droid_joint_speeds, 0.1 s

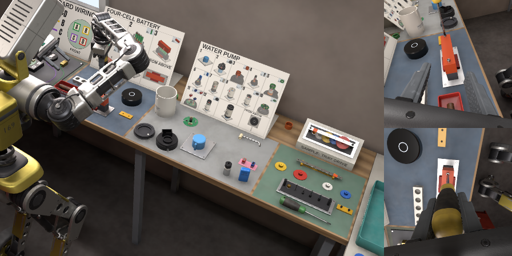R joints 117 21 -105 91 -65 85 133, 442 -55 239, 0 0 -100, -93 -38 0, 29. L joints 28 51 -21 104 -65 74 -85, 424 160 166, 5 -91 -42, -92 12 -37, 50. Torso joints 383. Base. Camera -790 -1109 1381, 67 33 -67, 53 -84 11

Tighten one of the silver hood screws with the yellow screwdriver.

[0.03, 0.00, 0.09, -0.04, 0.01, 0.11, -0.38, 1.00, 0.00, 0.00, 0.00, 0.01, 0.00, 0.00, 0.00, 0.54, 0.000, 0.000, 0.000, 0.00]
